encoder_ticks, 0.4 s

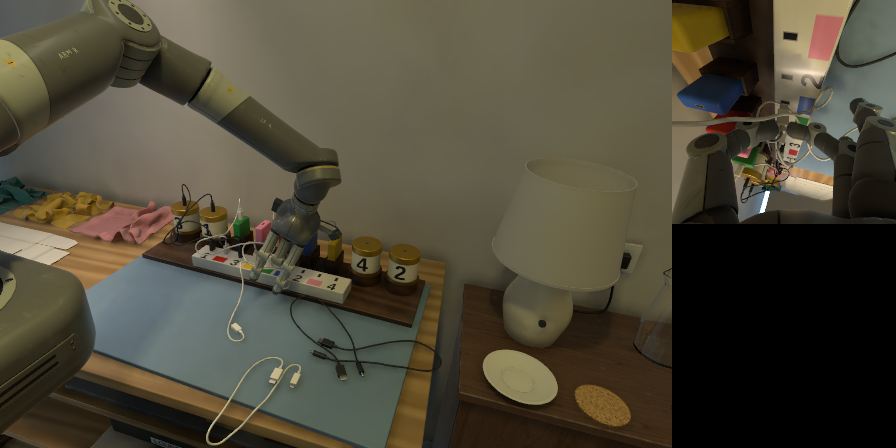R joints -21 74 -49 86 -67 -77 -46, 706 -12 102, 19 38 -90, -98 -1 -21, 9, tips 0 -19 159, 30 95 177, 0 13 161, -30 95 176. Torso joints 975. Base. Camera -74 -423 627, 84 30 -45, 36 -93 4
1811,2889,1496,3032,1291,1170,1525,9,0,-19,159,30,95,177,0,13,161,-30,95,176,975,0,0,2048

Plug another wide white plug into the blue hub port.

1826,2894,1506,3024,1300,1162,1513,0,0,-10,154,30,95,177,0,1,154,-30,95,176,975,0,0,2048
